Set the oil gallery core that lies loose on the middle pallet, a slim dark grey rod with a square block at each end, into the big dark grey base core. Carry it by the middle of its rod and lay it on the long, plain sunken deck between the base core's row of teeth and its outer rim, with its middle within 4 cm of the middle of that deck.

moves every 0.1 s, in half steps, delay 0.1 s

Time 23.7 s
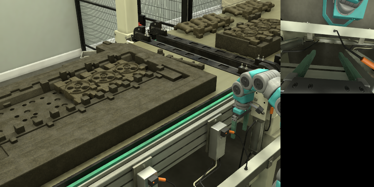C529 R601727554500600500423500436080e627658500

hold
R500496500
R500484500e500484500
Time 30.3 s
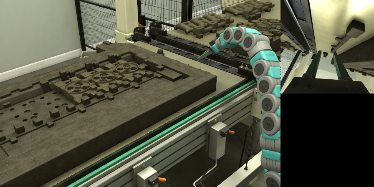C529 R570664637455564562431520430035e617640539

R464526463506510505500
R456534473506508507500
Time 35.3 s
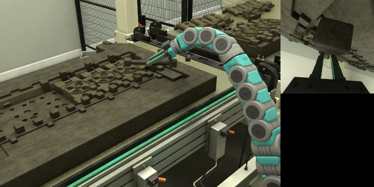C529 R497647585421555526484522404020e589637528

R431502416501468502500
R433506416501470502500
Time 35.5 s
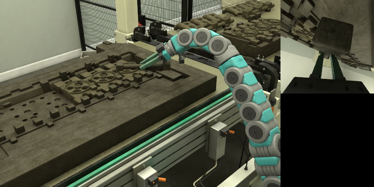C529 R487648574418555514498522403020e583639527

R433510416502470501500
R435510415503470503500
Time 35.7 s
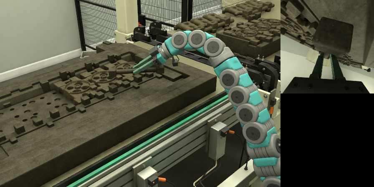C529 R482649567417555507507523403020e581640527

R437510415501470504500
R440512412501468504500
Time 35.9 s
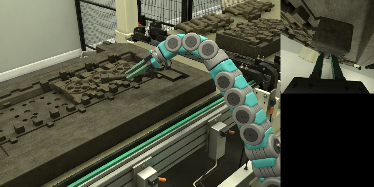C529 R474650558416554498517524404020e576641526

R440516412501468502500
R447520414501470502500
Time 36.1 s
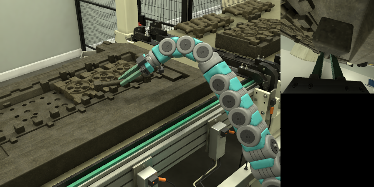C529 R466653545417554486531524408020e567645526

R453524414500472500500
R465524419498474501500
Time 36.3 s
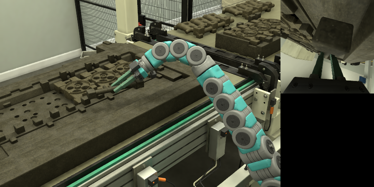C529 R461655538418553479539525411020e565647525

R468528430498476499500
R476530447497478497500
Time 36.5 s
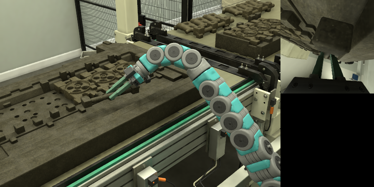C529 R457658530421554471547524415020e561648524

R479534458497482497500
R485530471495488497500
